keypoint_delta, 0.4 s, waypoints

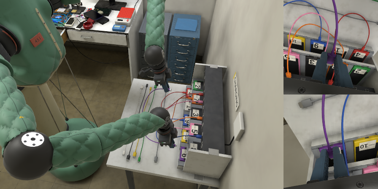R 112 961 516, 30 95 -6, 20 0 98, 11. L 99 843 762, 30 95 -6, 20 0 98, 15. Base. Camera 1080, -2 76 65, 100 3 0

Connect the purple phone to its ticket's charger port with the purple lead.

R509561499502500511498500490 L500500500497500485503500514 B500500500
